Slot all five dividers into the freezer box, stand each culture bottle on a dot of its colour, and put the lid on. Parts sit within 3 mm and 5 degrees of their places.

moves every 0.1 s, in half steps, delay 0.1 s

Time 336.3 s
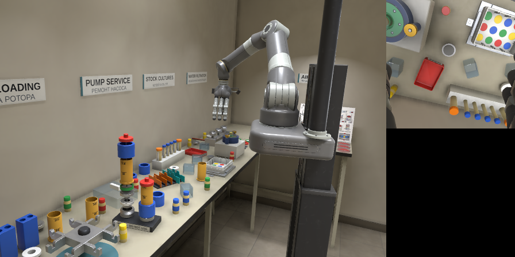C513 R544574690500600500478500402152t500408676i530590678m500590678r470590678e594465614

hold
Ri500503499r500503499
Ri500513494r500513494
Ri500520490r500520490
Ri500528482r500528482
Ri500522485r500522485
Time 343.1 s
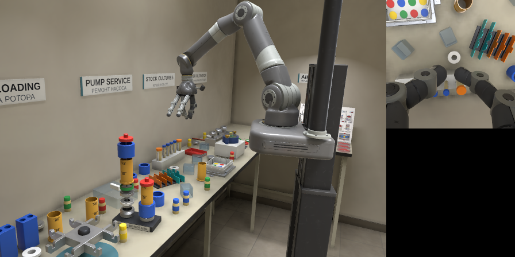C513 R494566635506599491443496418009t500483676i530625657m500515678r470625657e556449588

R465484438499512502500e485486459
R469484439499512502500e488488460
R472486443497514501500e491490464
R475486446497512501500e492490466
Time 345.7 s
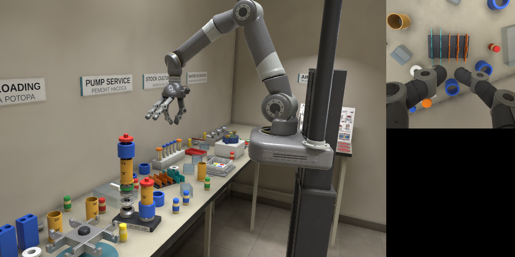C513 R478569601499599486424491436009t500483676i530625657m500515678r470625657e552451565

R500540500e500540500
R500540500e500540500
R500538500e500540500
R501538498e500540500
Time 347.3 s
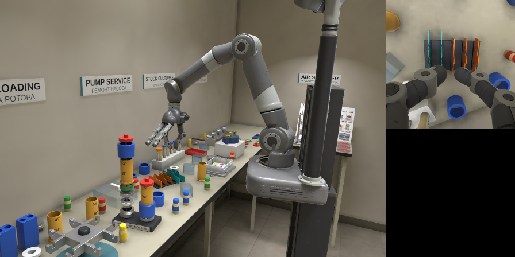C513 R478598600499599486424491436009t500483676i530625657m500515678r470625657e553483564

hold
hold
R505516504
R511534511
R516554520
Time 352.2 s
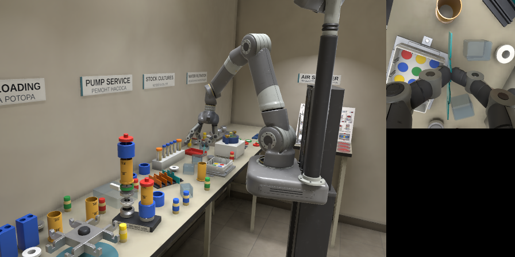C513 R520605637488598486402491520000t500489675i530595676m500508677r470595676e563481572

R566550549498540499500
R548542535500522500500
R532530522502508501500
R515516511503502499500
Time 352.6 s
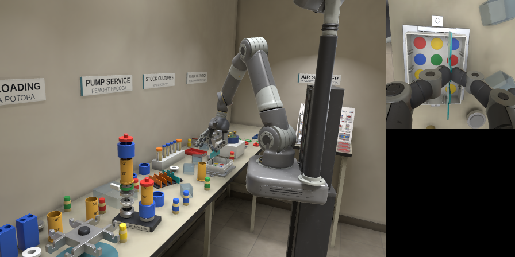C513 R533615647484598488411491545000t500489675i530595676m500508677r470595676e563485580

hold
hold
R500500500
hold
R498504499
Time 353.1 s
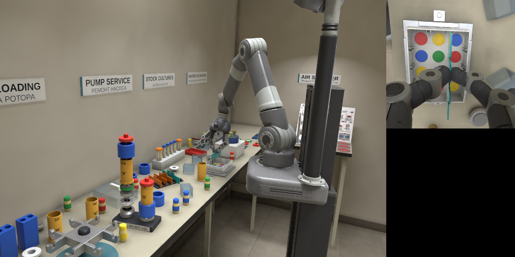C513 R534616648484598489411491545000t500489675i530595676m500508677r470595676e563485582

R494508498500502500500
R496512498
R498516499
R501518498
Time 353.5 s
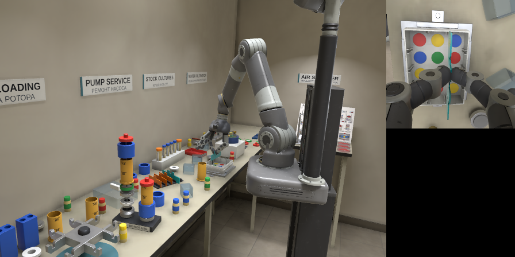C513 R534618648484598489411491546000t500489675i530595676m500508677r470595676e562486582

R501516498
R500510500
R500504500
R501502503
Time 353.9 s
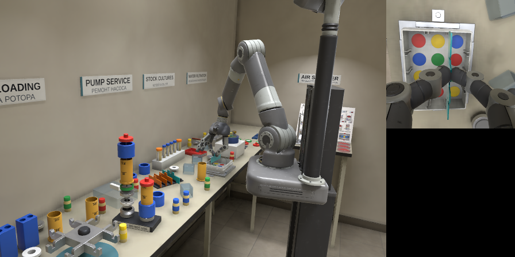C513 R534621648484598489411491546000t500489675i530595676m500508677r470595676e561487584

R503502503
R502504501503500497500
R499508497508500497500
R497508497509500495500
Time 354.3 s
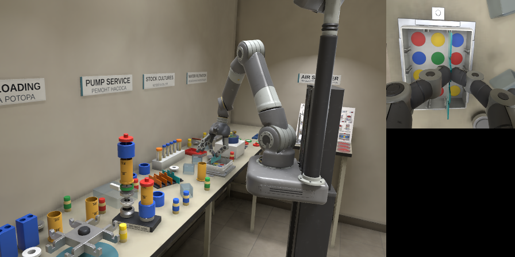C513 R534622648485598490411491546000t500489675i530595676m500508677r470595676e561487584

R497508497508500497500
R497512497505500498500
R500514496
R501516498
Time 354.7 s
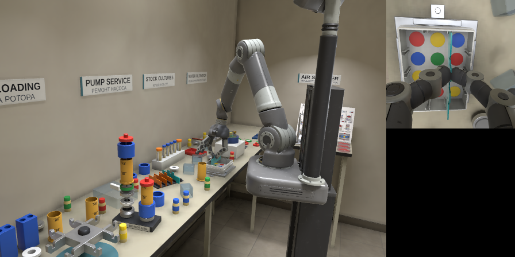C513 R534624648487599495411491545000t500489675i530595676m500508677r470595676e560487583

R500516500
R500516500
R498518499
R500516500
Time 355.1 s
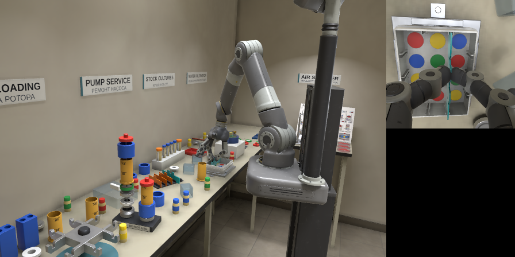C513 R534628647487599495411491545000t500489675i530595676m500508677r470595676e559488584

R500512500
hold
R501502498
hold
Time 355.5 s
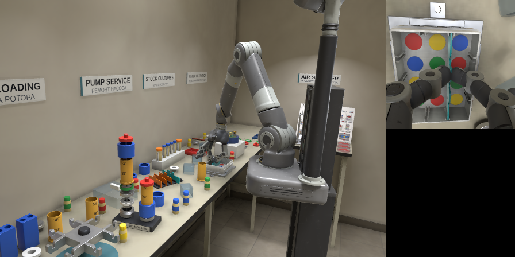C513 R533630647488599495411491545000t500489675i530595676m500508677r470595676e558489586

hold
Rt500511495m500482492
Rt500504499m500494498
Rt500499500m500501500
Rt500498500m500502500
Rt500497500m500503500
Rt500497500
hold
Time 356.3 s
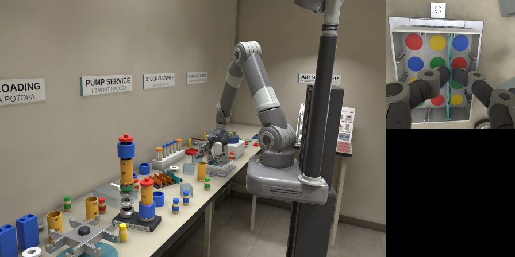C513 R534631647487599495411491545002t500487675i530595676m500512678r470595676e558489586

Rt500498500i500510495m500502500r500510495
Rt500498500i500519489m500502500r500519489
Rt500498500i500520488m500502500r500520488
R500496500i500518488m500502500r500518488
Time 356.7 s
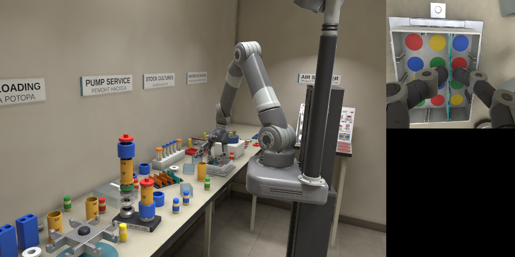C513 R534631647487599495411491545006t500484675i530607670m500514678r470607670e558489586

R500482500i500512491r500512491
R496466498i500509493r500509493
R483460489500496500500
R464462472500490500500
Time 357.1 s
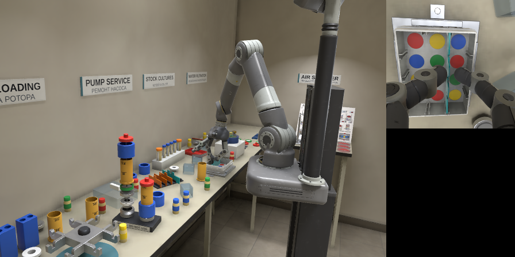C513 R533625647487599495411491545009t500483675i530623658m500515678r470623658e559487584

R442466456500474500500
R426470443498456499500
R416472437498442499500
R409476432500434500500
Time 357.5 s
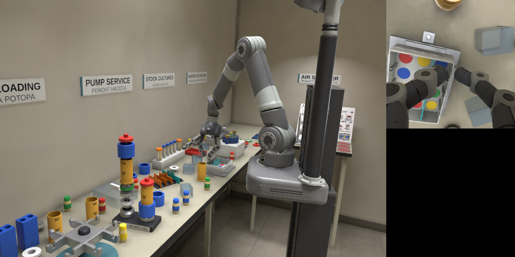C513 R519618636489599492403491521009t500483675i530624657m500515678r470624657e559484576

R406488428500432500500
R405500428498432499500
R406512430498432499500
R409520432499434502500
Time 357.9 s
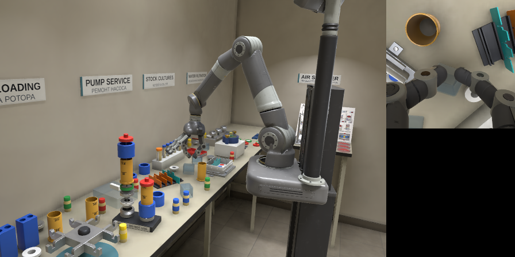C513 R499616620495599488406492468009t500483675i530624657m500515678r470624657e555484572

R418522437499448502500
R428520444499462502500
R446516458499478502500
R464510472499492502500
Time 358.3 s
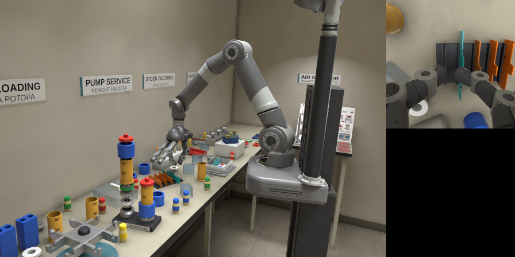C513 R482621606500599486424491436009t500483675i530624657m500515678r470624657e545489573

R482504486
hold
R500500500500500500500
hold
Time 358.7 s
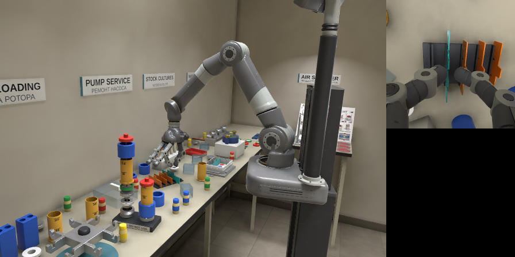C513 R478622603500599486425491435009t500483675i530624657m500515678r470624657e542490573

hold
R502522501
R502544501
R499550502
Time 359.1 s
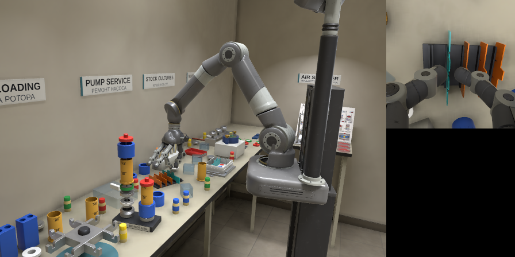C513 R478625603500599486425491435009t500483675i530624657m500515678r470624657e541491573

R500542500e477516508
R501524498
hold
R500500500
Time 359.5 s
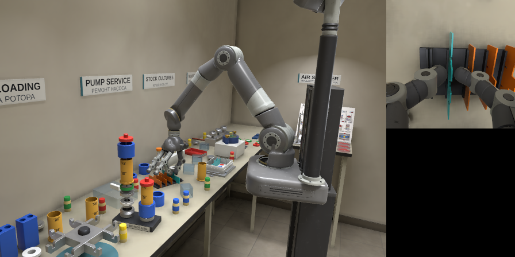C513 R478633603500599486425491435009t500483675i530624657m500515678r470624657e537494576

hold
Rt500503500m500497500
Rt500504500m500496500
hold
Rt500504500m500496500
Rt500504500m500496500
Rm500496500
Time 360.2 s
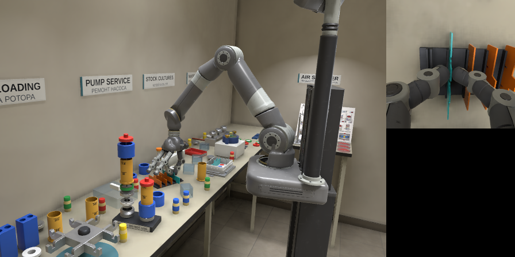C513 R478633603500599486425491435001t500487675i530624657m500511678r470624657e537494576

Rt500501499m500496498
Rt500507496i500497503m500487493r500497503
Rt500513493i500493506m500478488r500493506
Rt500515493i500493506m500477488r500493506
Ri500492506r500492506
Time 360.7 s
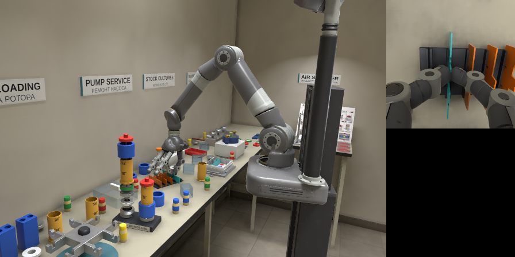C513 R478633603500599486425491435000t500489675i530622659m500509677r470622659e537494575

Ri500492506r500492506
Ri500492506r500492506
Ri500492505r500492505
R500496500i500492505r500492505
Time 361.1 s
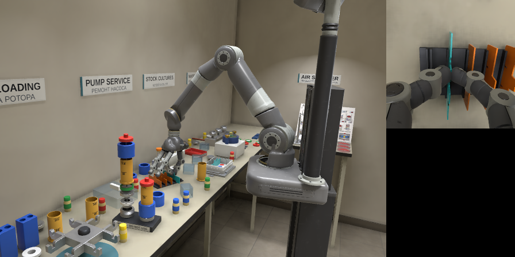C513 R478633603500599486425491435000t500489675i530613667m500508677r470613667e537494576

R500480500
R502460501i500493504r500493504
R508444506500502500500
R519438512500506500500
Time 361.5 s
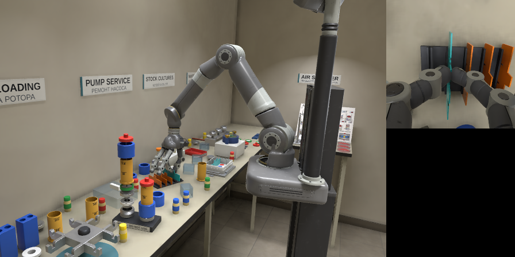C513 R478628603500599486425491435000t500489675i530604672m500508677r470604672e539492574

R543434527498518499500i500496502r500496502
R569436542496534498500
R584442553496546498500
R589450557497554497500i500498501r500498501
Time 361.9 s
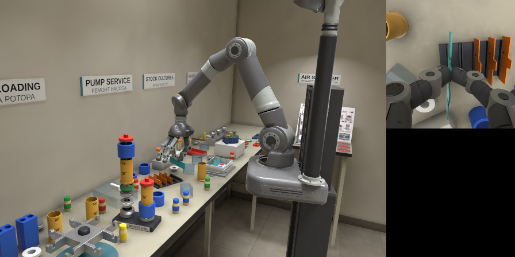C513 R488614609498599486416490447000t500489675i530599675m500508677r470599675e550485570

R592460556496558498500
R597472558496558498500
R600490561496558498500
R597510562496558498500
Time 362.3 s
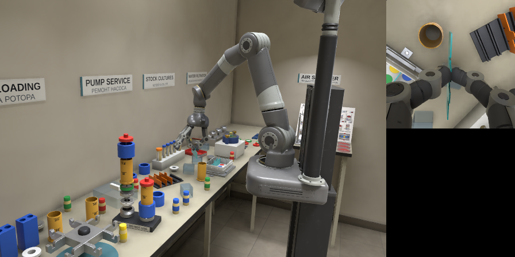C513 R508605622492599485401490487000t500489675i530598675m500508677r470598675e562480567

R596524560496556498500
R595534557496554498500
R586536553498544499500
R572538545498530499500
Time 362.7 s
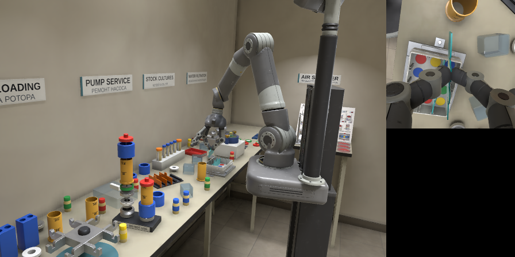C513 R529609636486598487405491531000t500489675i530597676m500508677r470598676e566481572

R551534532500516500500
R531528519502506501500
R515516506
R504504500501500498500
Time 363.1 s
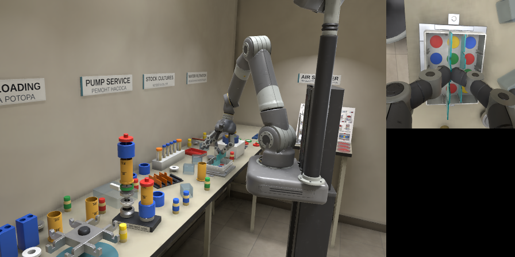C513 R541617644483598488411490546000t500489675i530597676m500508677r470597676e566483579

hold
hold
R498508499
R498514499
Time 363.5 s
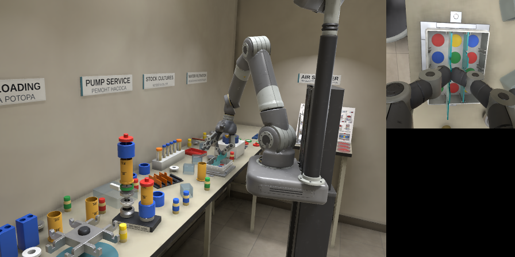C513 R542617644484598489411491546000t500489675i530597676m500508677r470597676e566483579

R498516499
R498514499
R500510500
R500506500
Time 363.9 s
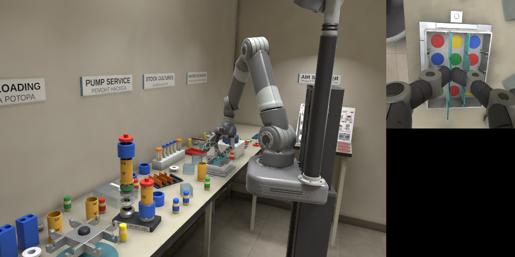C513 R542620644484598489411491546000t500489675i530597676m500508677r470597676e565485581

R502504501501500498500
R501502503
R499504502503500497500
R501506498508500497500
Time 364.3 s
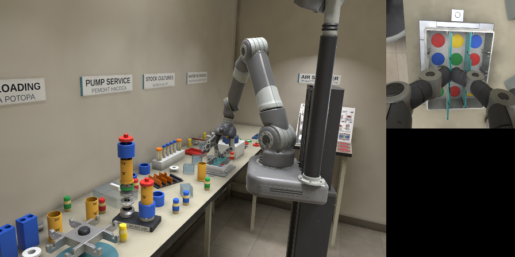C513 R542622644485598489411492545000t500489675i530597676m500508677r470597676e564485582

R500508496508500497500
R498510495508500497500
R497512497
R500512496
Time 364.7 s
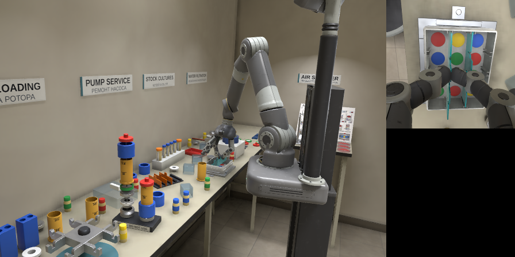C513 R542624644487599495411491545000t500489675i530597676m500508677r470597676e563484580

R501516498
R500518500
R498518499
R500516500
